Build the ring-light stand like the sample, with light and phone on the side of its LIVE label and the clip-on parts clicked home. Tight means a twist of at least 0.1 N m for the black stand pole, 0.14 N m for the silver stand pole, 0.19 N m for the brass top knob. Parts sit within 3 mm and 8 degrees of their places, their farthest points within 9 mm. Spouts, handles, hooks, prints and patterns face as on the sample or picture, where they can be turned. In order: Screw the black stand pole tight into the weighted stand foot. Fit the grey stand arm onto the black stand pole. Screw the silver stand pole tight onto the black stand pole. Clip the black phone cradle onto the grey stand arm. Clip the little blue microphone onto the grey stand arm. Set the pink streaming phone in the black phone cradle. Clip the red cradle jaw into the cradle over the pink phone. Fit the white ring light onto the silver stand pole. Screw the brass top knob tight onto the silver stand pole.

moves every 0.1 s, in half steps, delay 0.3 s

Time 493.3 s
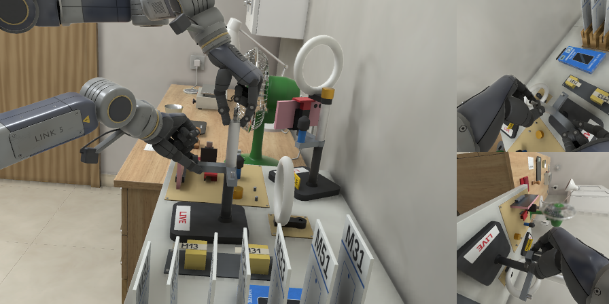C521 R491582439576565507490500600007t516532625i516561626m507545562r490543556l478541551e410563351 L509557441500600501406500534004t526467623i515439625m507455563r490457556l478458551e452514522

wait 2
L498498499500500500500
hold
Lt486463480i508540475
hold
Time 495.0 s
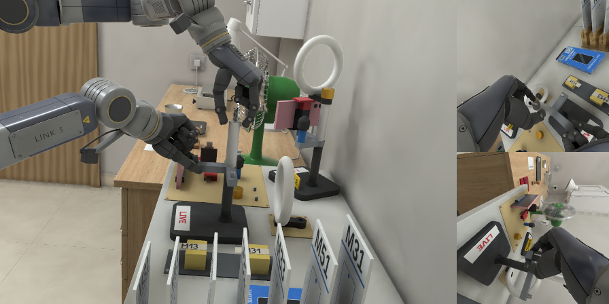C521 R491582439576565508490500600007t516532625i516562626m507545562r490543556l478541551e410563351 L509557441500600501406500534018t521476624i515431625m507457566r490460558l478458553e452514522

Lt499500500r500500502l500500502
Lm500500501r500500502
Lr500500502
Lr500500502
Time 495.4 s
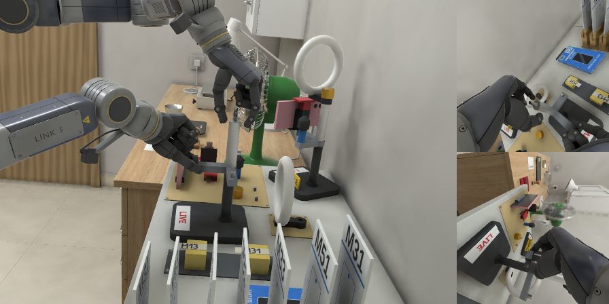C521 R491582439576565507490500600007t516532625i516562626m507545562r490543556l478541551e410563351 L509557441500600501406499534020t516477624i515429625m507456573r490460563l478460558e452514522

L496494499l501501501
L496484499
L498472499
L498464499
L496460500
L496460500500498500500
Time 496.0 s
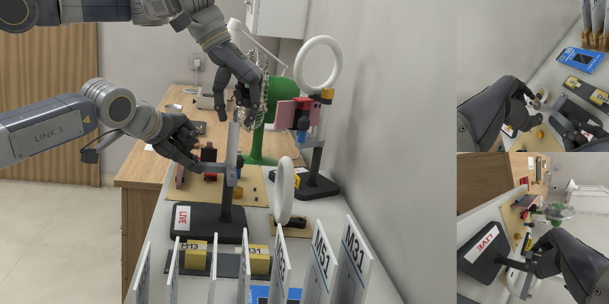C521 R491582439576565507490500600007t516532625i516562626m507545562r490543556l478541551e410563351 L509555441500600501406500534019t516477624i515429625m507457574r490460566l479461559e452513522

L491464505500492500500
L484466509500482500500e498472495
L476472512500478500500e494466498
L476484512500482500500e496480500
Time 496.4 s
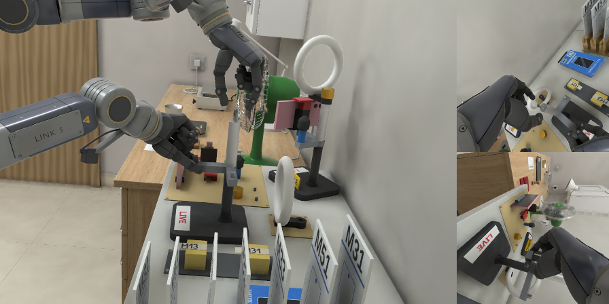C521 R491582439576565507490500600007t516532625i516562626m507545562r490543556l478541551e410563351 L509547441500600501405499532019t516477624i515429625m507457574r490460566l479461559e452509521

L484492509500488500500
hold
L497500501
hold
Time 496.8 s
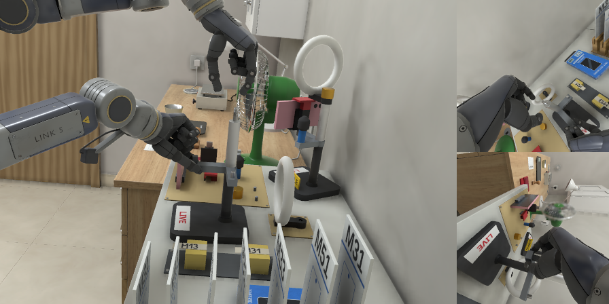C521 R491582439576565507490500600007t516532625i516562626m507545562r490543556l478541551e410563351 L505542443500600500402500519019t516477624i515429625m507457574r490460566l479461559e451504522

hold
Lt499500501i500499501m499500501
Lt499506502i500492502m499499508
Lt499518502i501481502m499494527
Lt500528499i504473499m498468545
Lt500527497i507476497m502447540
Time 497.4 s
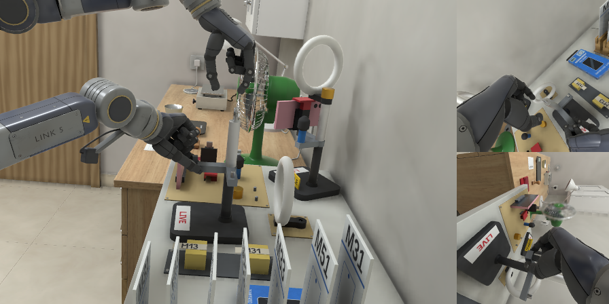C521 R491582439576565507490500600007t516532625i516562626m507545562r490543556l478541551e410563351 L504542444500600500402500518020t515478624i515428626m506457574r490460566l479461559e451504522

Li505486497m502450523
Lt500508498m500467504
Lm500485499
hold
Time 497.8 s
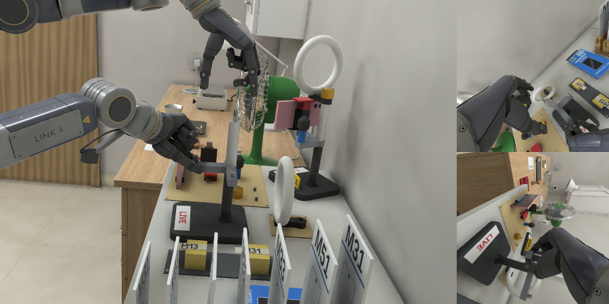C521 R491582439576565507490500600007t516532625i516562626m507545562r490543556l478541551e410563351 L504542444500600500402499518085t515507624i521398625m506417624r490460566l479461559e451504522

Lm500497500
hold
hold
hold
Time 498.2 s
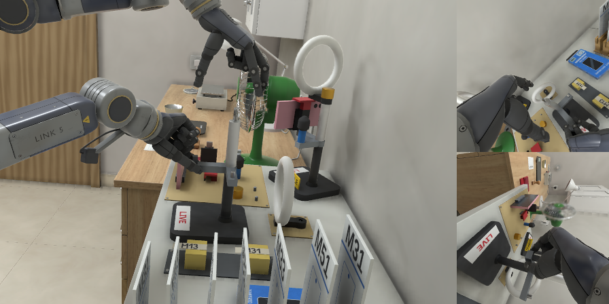C521 R491582439576565507490500600007t516532625i516562626m507545562r490543556l478541551e410563351 L504542444500600500402499518096t515512623i524394624m507394625r490460566l479461559e451504522

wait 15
Rt500510497i501490497
Rt500504499i500496499
Rt500499500i500501500
Rt500498500i500502500
Rt500497500i500503500
Rt500496500i500504500
Rt500491500i500509500m500500502r500500503l500499503
Rm500499506r500498506
Rr500499503l501498504
